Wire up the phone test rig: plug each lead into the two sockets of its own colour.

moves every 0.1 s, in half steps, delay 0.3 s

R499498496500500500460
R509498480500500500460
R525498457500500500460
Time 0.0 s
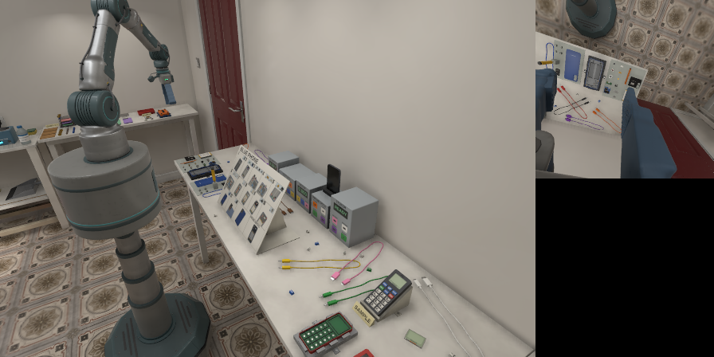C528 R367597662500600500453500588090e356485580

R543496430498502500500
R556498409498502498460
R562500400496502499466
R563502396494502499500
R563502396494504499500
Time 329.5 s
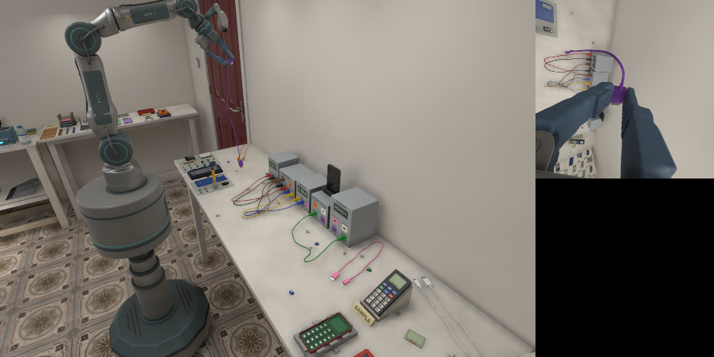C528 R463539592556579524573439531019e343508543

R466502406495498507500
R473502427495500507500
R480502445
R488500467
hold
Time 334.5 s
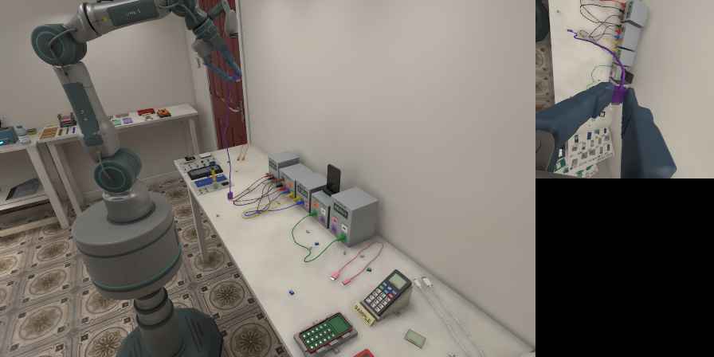C528 R478541505549585521578447534019e355509488

hold
hold
hold
hold
hold
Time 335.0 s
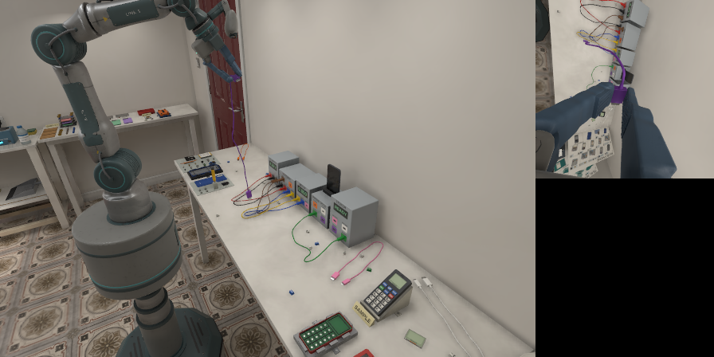C528 R478541505549585521578447534019e355509488

hold
hold
hold
hold
hold
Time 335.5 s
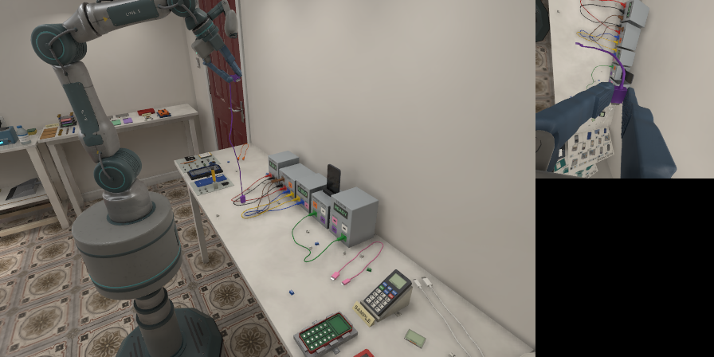C528 R478541505549585521578447534019e355509488

hold
hold
hold
hold
hold
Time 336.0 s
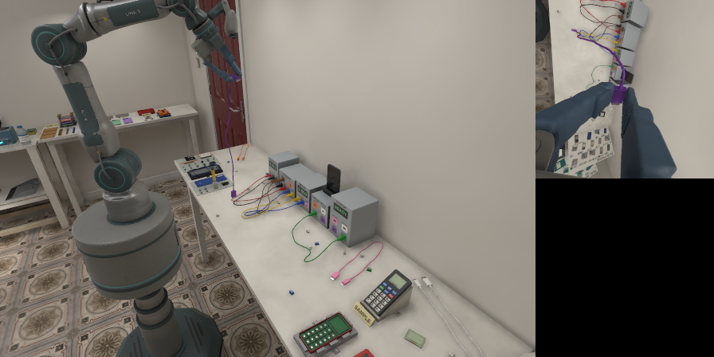C528 R478541505549585521578447534019e355509488

hold
hold
hold
hold
hold
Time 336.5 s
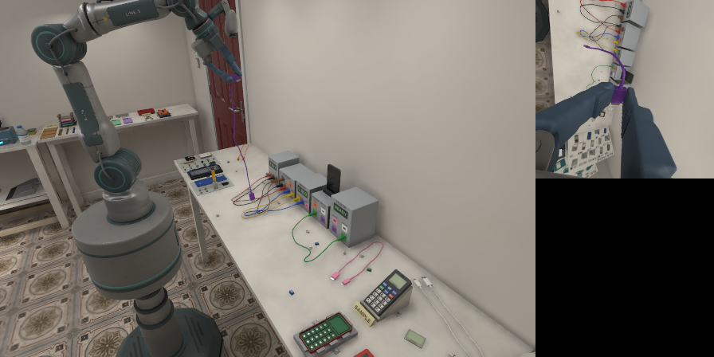C528 R478541505549585521578447534019e355509488

hold
hold
hold
hold
hold
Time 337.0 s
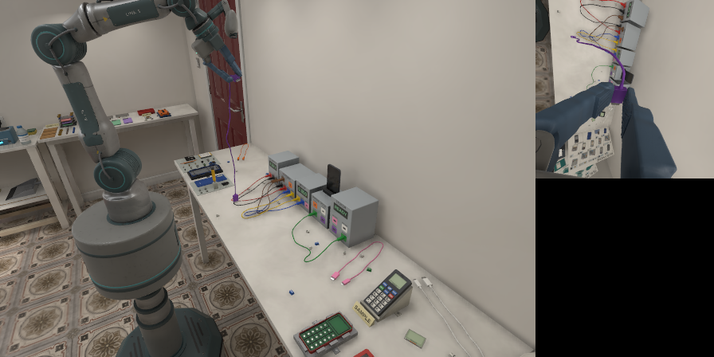C528 R478541505549585521578447534019e355509488

hold
hold
R498526488497500507500
R500556478492500515500
R504586467490500522500
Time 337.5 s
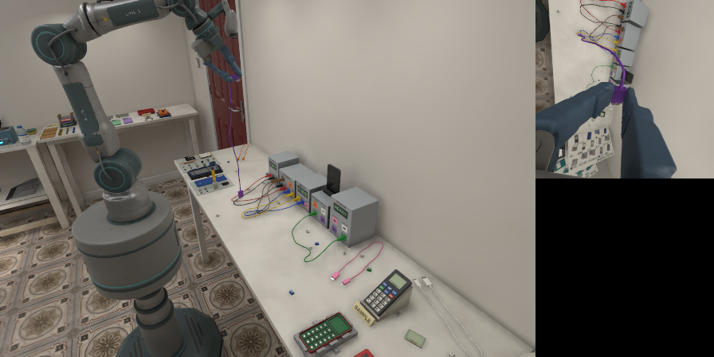C528 R478541505549585521578447534019e355509488

R507598460490498524500
R508606454490498524500
R510608450489498520500
R511606447491494516500
R513604445491490510500
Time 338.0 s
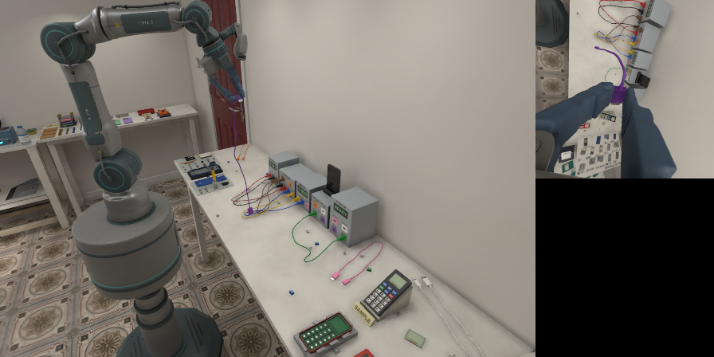C528 R479559498535592516584461538019e361508488

R517602444493482505500
R517602444492474503500
R519598446492466499500
R520594450491462497500
R519588458493462495500
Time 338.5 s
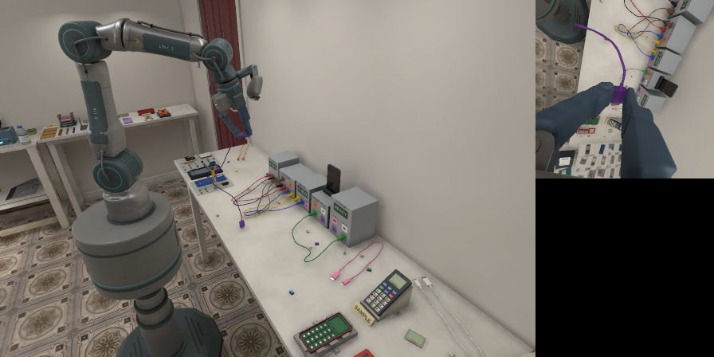C528 R484586485523596512583473548019e374508488

R518580464493462495500
R516574473495460495500
R516568475495460495500
R517566479497460494500
R517564481497462492500
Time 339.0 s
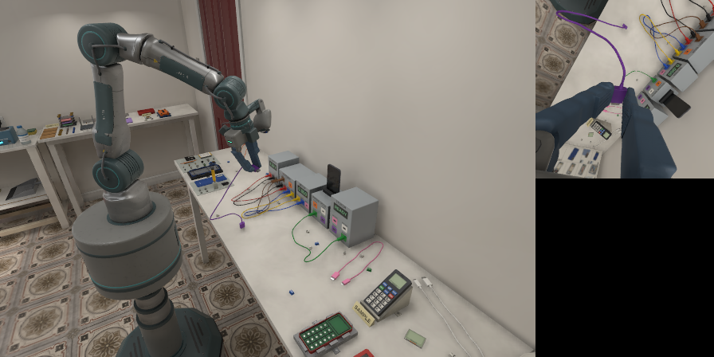C528 R489609474521597514563476574019e388510484

R517562483497462492500
R518562485497460492500
R522564488497460492500
R527566491497460492500
R532568497499460494500
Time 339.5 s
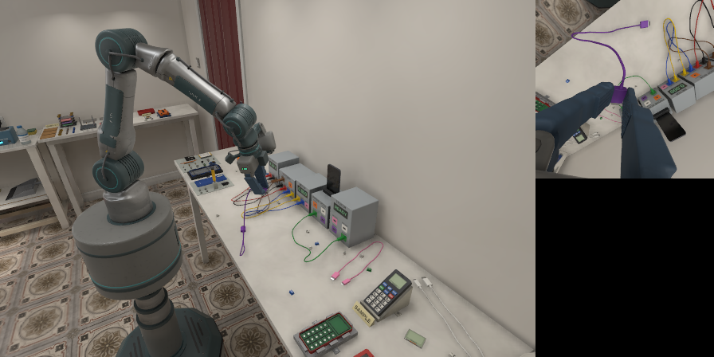C528 R494627469520596519532475591019e402514479

R539572503499460492500
R549576512501462492500
R556580521501462492500
R566582527501462492500
R572584532501462492500
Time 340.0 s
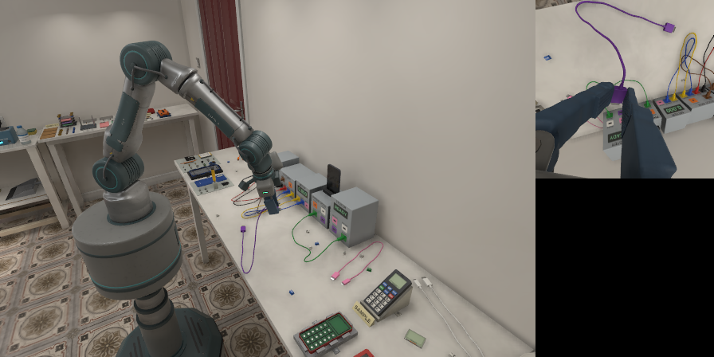C528 R503645467517595525497476597019e418522474

R575582534503466491500
R577580534503472491500
R580574531503480493500
R582568531503486495500
R576558530
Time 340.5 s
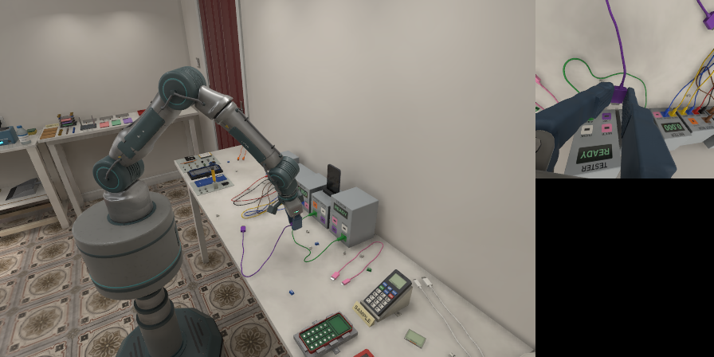C528 R521667474513594531465475590019e440540471

R567548527501496496500
R555534523
R541524517
R522510510
hold
